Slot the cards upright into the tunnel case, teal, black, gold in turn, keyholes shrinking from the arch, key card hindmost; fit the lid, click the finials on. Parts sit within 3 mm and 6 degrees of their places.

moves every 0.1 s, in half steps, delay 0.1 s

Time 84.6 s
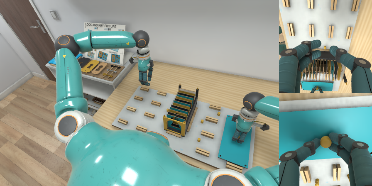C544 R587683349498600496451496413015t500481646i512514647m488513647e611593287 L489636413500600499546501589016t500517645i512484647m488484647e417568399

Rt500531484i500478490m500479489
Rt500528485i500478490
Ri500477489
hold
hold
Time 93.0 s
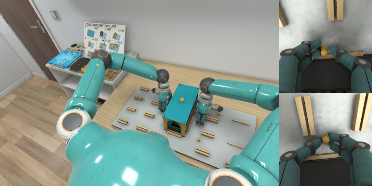C544 R555686378496600493451492413015t500483645i512516647m488515647e594600324 L511686403505599491561503579016t500517645i512484647m488484647e442593407

L500500500
Rt500504500i500495500m500496500 Lt500496500i500504500m500505500
Rt500505500m500495500 Li500505500m500506500
Ri500494500m500495500 Lt500496500m500506500
Rt500505500i500494500m500495500 Lt500496501i500506500m500506500
Rt500499500i500499499m500495500 Lt500501500i500505500m500501499
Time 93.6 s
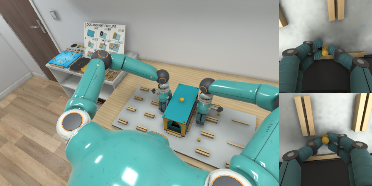C544 R555686378497600493452492413008t500487646i512512647m488511647e594600324 L511686403505599491561503579009t500514645i512487647m488488647e442593407

Rm500495500 Li500505500
Rt500503499i500495498m500499499 Li500506500
Rt500509497i500493498m500497498 Lt500495499i500501499m500504499
Rt500513495i500490497m500495497 Lt500490497i500504498m500507498
Rt500512495i500489496m500494497 Lt500487495i500507496m500510497
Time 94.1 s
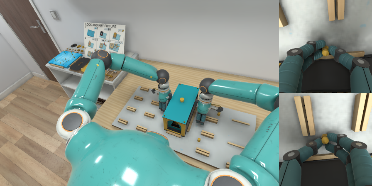C544 R555686378497600493452492413004t500488646i512511647m488506646e594600324 L511686403505599491561503579007t500514646i512492647m488488647e442593407

Rt500510496i500488495m500496498 Lm500511496
Rt500508496i500487495 Lt500491496
Lm500513495
hold
Lm500512495
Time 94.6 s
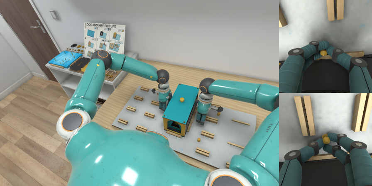C544 R555686378497600493452492413000t500490645i512512648m488502644e594600324 L511686403506599491561503579000t500510644i512498644m488488647e442593407

hold
R500498500 L500498500
R500486500 L500486500
R500470500 L500466500
R499444497 L500436500
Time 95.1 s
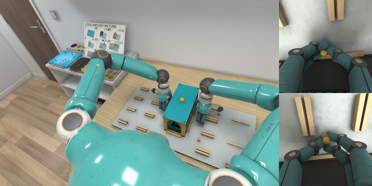C544 R555685378497600493452492413000t500490645i512512648m488502643e594600324 L511685403505599491561503579000t500510644i512498644m488488647e442593407

R495422496e503452486 L502414501e486450491
R486410491e498444487 L499402502e485444488
R476412485e498448487 L500398500
R464416477e495454490 L503398503
R453422471e493456491 L507402509
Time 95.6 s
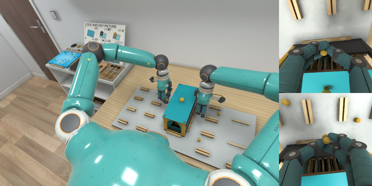C544 R552665376496600494451493413000t500490645i512512648m488502643e595588321 L511662403506599492561503579000t500510644i512498644m488488647e437580405

R444432466e489458496 L525420526499494502500
R435442460e485462501 L544446543499488502500
R434450458e481468506 L562472560499484502500
R435456460e479466505 L571486569500484500500
R445484464 L565508563500484500500t500493498m500513495
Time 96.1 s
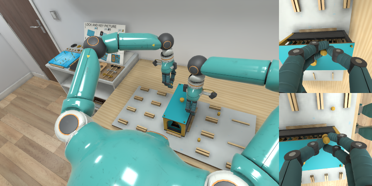C544 R537648367497600494452493413000t500490645i512512648m488502643e591577320 L518644410506599491557504582000t500510644i512498644m488488647e445575402

R460510475 L552516552503486499500
R477524486 L531524532503492499500
R493526495t500508497i500486494 L512528513
R498518499 L503522503
R498508499 L500510500
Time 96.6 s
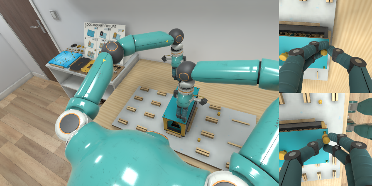C544 R527648360497600493451492413000t500490645i512512647m488502643e588576323 L531648424507599491547504588000t500510645i512499644m488489647e459582400

R500502500
hold
hold
R502510501497500501500 L502510501
R500520500495500502500 L502520501
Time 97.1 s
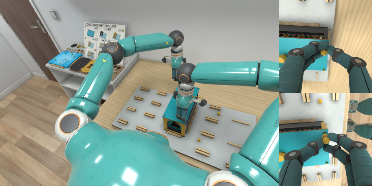C544 R526649360496600493452492413000t500490645i512512647m488502643e588576323 L531649424507599492547504588000t500510645i512499644m488489647e459583400

R500520500497500503500 L502522501
R501514503 L502514501
R500512500 L501510498
R500510500 L500510500
R500506500
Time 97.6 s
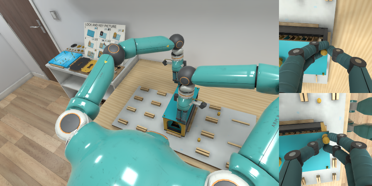C544 R526654360495599491452490413000t500490645i512512647m488502643e589580324 L531653424507599492547504588000t500510645i512499644m488489647e460585401

L500502500
hold
hold
Rt500506498i500490496 Lt500494497m500510496
Rt500502499i500496499 Lt500498499m500503499
Rt500499500i500501500m500501500 Lt500501500i500499500m500499500
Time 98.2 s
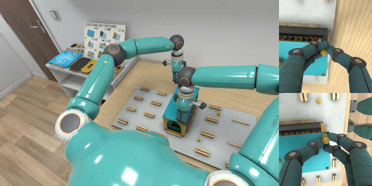C544 R526654360495599491452490413000t500490645i512512647m488501643e589580324 L531654424507599492547504588000t500510645i512499644m488489647e460585401

Rt500498500i500502500m500503500 Lt500502500i500497500m500498500
Rt500497500i500503500m500504501 Lt500503500i500496501m500497500
Rt500496500i500504500m500505501 Lt500504500i500495501m500496500
Rt500495500i500503499m500509502 Lt500505500i500491502m500496499
Rt500497500i500501499m500509502 Lt500503500i500491502m500499499
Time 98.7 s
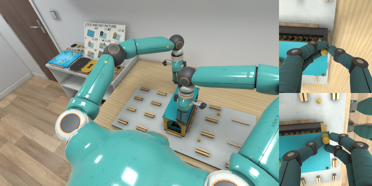C544 R526654361495599491452490413007t500486645i512515648m488505644e589580324 L531654424507599492547504588007t500514645i512495644m488485648e460585401

Rm500508502 Li500492502
Li500495501
Rm500503501
hold
Li500499500
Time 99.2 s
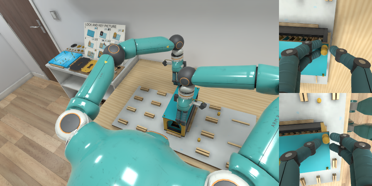C544 R526654361495599491452490413016t500483645i512516647m488515646e589580324 L531654424507599492547504588016t500517645i512485646m488483647e460585401

R500498500503500497500m500501500 L500498500504500499500
R499494497510500495500 L499494497509500499500
R498488495519500490500e494470492 L499486496518498498500
R498484495524500485500e491460490 L498482495525498496500
R496482492529500485500 L496482492529498495500
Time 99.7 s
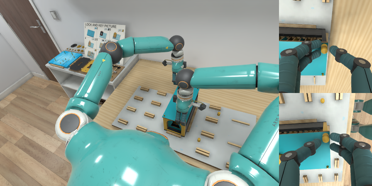C544 R526653360501600501451501413016t500483645i512516647m488516647e588577323 L531652423508600502546494588016t500517645i512484646m488484647e458582401

R495484490529500485500 L495484490529498495500
R496490482527500482500 L496490482526500492500
R495494477527500484500 L495492477523500489500
R496496482520500490500 L494496481519500490500
R496498486513500494500 L496500486511500493500
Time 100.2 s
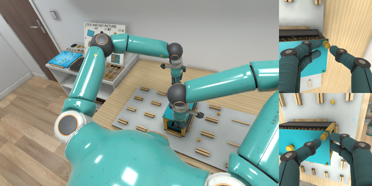C544 R525649357515595527454531417016t500483645i512516647m488516647e584568322 L530649420515595527544469584016t500517645i512484646m488484647e452571399

R498500493506500496500
R501500498
R501500498
L500498500
hold
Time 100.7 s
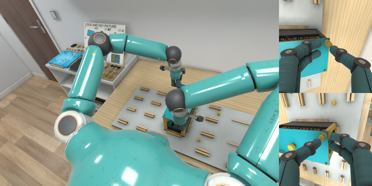C544 R525649355518594531454535418016t500483645i512516647m488516647e583567323 L530649419517594530543466583016t500517645i512484646m488484647e450570398

L500500500502500501500
hold
hold
R499508502 L500506500
R499514502502500501500 L502514501
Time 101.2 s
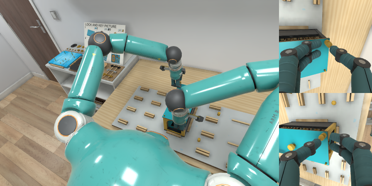C544 R525649355518594531455535418016t500483645i512516647m488516647e583567323 L530649419517594530543465583016t500517645i512484646m488484647e451569398

R501518503 L502520501498502499500
R502518501 L500518500
R500518500 L498520499500500500500e504502499
R501522498 L497524501
L497524501
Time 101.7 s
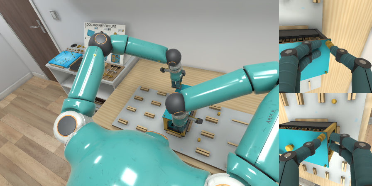C544 R525652356518593533455537419017t500482645i512516647m488516647e582569325 L531652419518593531543464583017t500518645i512484646m488484647e451570398

R503518499
Rt500502501 L497520501
hold
R504514501t500503501 L497518501
R504500501 L497504501t500499502
R504482499t500504501e503480484 L497488501t500505502i500494500m500495500
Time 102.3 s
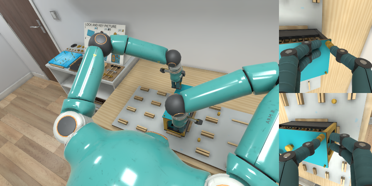C544 R525653356518593533455538419018t500481645i512516647m488516647e582569325 L531652419519593532543463582017t500517645i512484646m488484647e451570398

R510460501495502502500t500503501 L490462499497500503500t500511501i500490500m500490500
R515444499494508504500 L478440490495500502500t500513500m500491500
R520458497490518509500t500499500 L451450476492500506500t500507499
R524484498487526514500 L426478468487500508500t500501499
R528498499484528516500 L414492466484500509500
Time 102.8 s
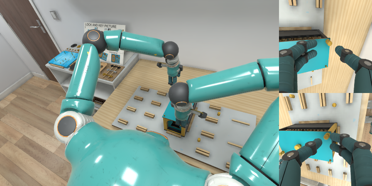C544 R528643355516595527448531421014t500485646i512516647m488516647e586564317 L525642416516595528544468584037t500529646i512475646m488475647e445565397

R530502498484530516500 L411496465484500509500
R534504495484530516500 L410496460484498509500e425490497
R535504495484530516500 L410496460484498509500e427488491
R535504497486530516500 L409496462484500509500
R533506497486530516500 L409498462484500509500
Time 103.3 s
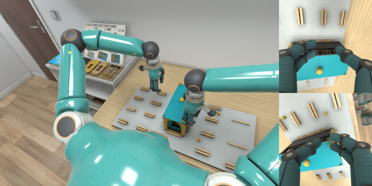C544 R537643354506599509424511436016t500483646i512516647m488516647e594568309 L500640405509599514546483587037t500528645i512474646m488474647e424562397

R529508497484528516500 L411494463484500509500
R525516496485526514500 L420496463484500509500
R518540498491518507500e513518494 L443498476489500507500
R513566498497508503500e509526505 L465498486494500504500
R506590500e509540518 L482500492497500503500
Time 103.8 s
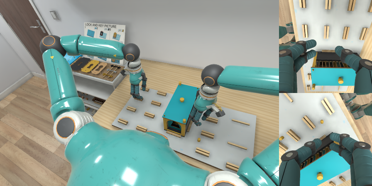C544 R543646352494600498411493455016t500483646i512516647m488516647e600574304 L480639396502600502547497588037t500528645i512474646m488474647e405564394

R502600501e506548525 L492500497
R500606500e502554530
R500598500e502550526
R498572499
R498546499
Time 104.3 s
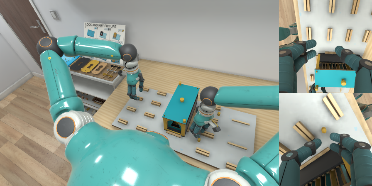C544 R545672352493600497410492456016t500483646i512516647m488516647e601586311 L476639395501600500547500588037t500528645i512474646m488474647e403564393

R500522500
R501512498
hold
hold
hold
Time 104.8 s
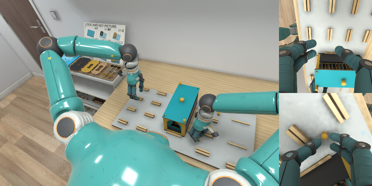C544 R544681352493600497410493456016t500483646i512516647m488516647e601590312 L476639395501600500547500588037t500528645i512474646m488474647e403564393

R500510500
R501522503499500502500
R501526503
R501524503502500501500
R500514500
hold
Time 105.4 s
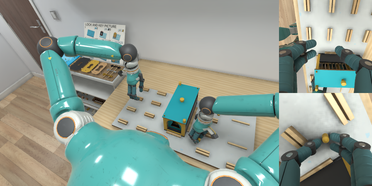C544 R545685352493600497410492456016t500483646i512516647m488516647e601594313 L476639395501600500547500588037t500528645i512474646m488474647e403564393

R500500500
Rt500505499i500495500m500496500
Rt500506499m500495500
Rt500506500i500495500m500495500
Rt500502500m500495500
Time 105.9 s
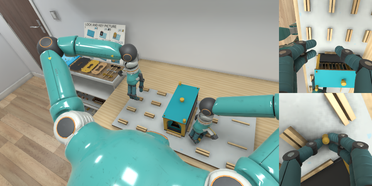C544 R545686353493600497410492456008t500487645i512513647m488513647e601594313 L476639395501600500547500588037t500528645i512474646m488474647e403564393

Rt500499500i500499499m500495500
Rm500495500
Rm500495500
Rt500506498i500496499m500498499
Rt500510496i500493498m500497497
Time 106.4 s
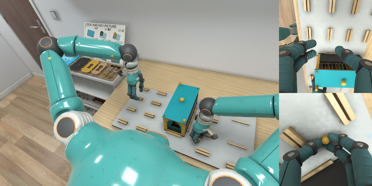C544 R545686353493600497410492456006t500487646i512513647m488506647e601594313 L476639395501600500547500588037t500528645i512474646m488474647e403564393

Rt500512495i500490497m500495497
hold
Rt500508497i500489496
Ri500488495
hold
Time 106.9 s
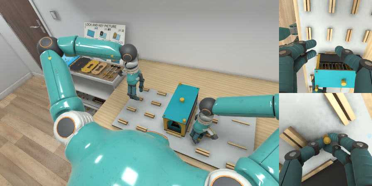C544 R545686353493600497410492456000t500491644i512514647m488502644e601594313 L476639395501600500547500588037t500528645i512474646m488474647e403564393

hold
hold
R500498500
R500484500
R500464500
R502434501
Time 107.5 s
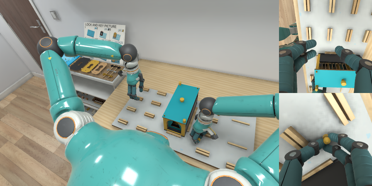C544 R545685352493600497410492456000t500491645i512513647m488502644e601593313 L476639395501600500547500588037t500528645i512474646m488474647e403564393

R500410500e500444477
R497398501e496436475
R492396504
R480400510
R467406516498498499500
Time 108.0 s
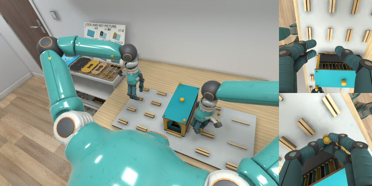C544 R544661353493600498410492456000t500491645i512513647m488502644e601580307 L476639395501600500547500588037t500528645i512474646m488474647e403564393

R457426521498484499500
R449446525498470499500e462474542
R441462530498464499500e454480554
R431470535500462500500e447486560
R423478539500464500500e444494563
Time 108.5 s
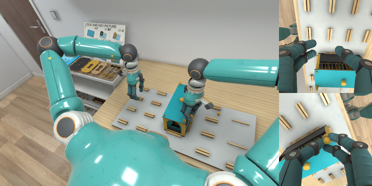C544 R533643358494600496418492443000t500491645i512513647m488502644e592571315 L476639395501600500547500588037t500528645i512474646m488474647e403564393

R418482539500464500500e434498566
R422492536500464500500e434504562
R429500534500464500500e437508554
R443524529500474500500e448518545
R459546520500484500500e462524535
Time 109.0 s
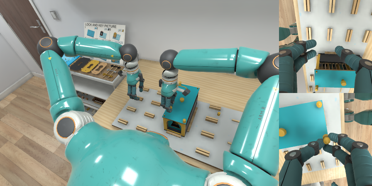C544 R511639369496600493445492417000t500491645i512513647m488502644e575571332 L476639395501600500547500588037t500528645i512474646m488474647e403564393

R477548511
R492538504502498501500
R500520500
R500510500
R500504500
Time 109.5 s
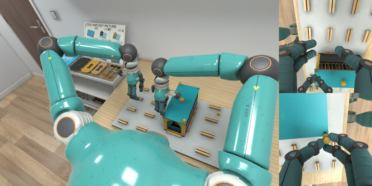C544 R505649372497600493452492413000t500491645i512513647m488502644e569577338 L476639395501600500547500588037t500528645i512474646m488474647e403564393

R500502500
hold
hold
R502510501501500504500
R502518501500500506500
R504518501501500504500
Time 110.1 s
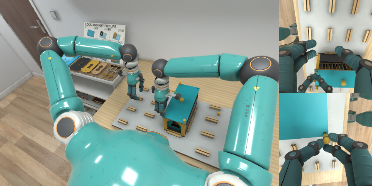C544 R505650372495600493452492413000t500491645i512513647m488502644e570578338 L476639395501600500547500588037t500528645i512474646m488474647e403564393

R501514503
R500512500
R500510500
R500506500
hold
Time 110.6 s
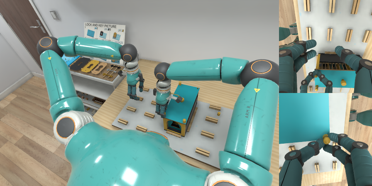C544 R505654372494600493452491413000t500491645i512513647m488502644e571580338 L476639395501600500547500588037t500528645i512474646m488474647e403564393

hold
Rt500505498i500490496
Rt500502499i500497499m500499500
Rt500499500i500501500m500501500
Rt500498500i500502500m500503500
Rt500497500i500503500m500504500
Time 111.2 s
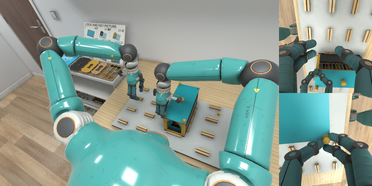C544 R505654372494600494452491413001t500490645i512514647m488502644e571581339 L476639395501600500547500588037t500528645i512474646m488474647e403564393

Rt500496500i500504500m500505501
Rt500495500m500509502
Ri500500499m500509502
Rm500508501
Ri500498500m500505501
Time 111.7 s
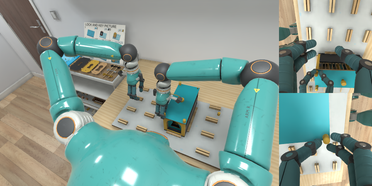C544 R505654372494600494452491413013t500484645i512518647m488510646e571581339 L476639395501600500547500588037t500528645i512474646m488474647e403564393

hold
hold
Rm500501500
R500498500505500498500
R499494497508500494500
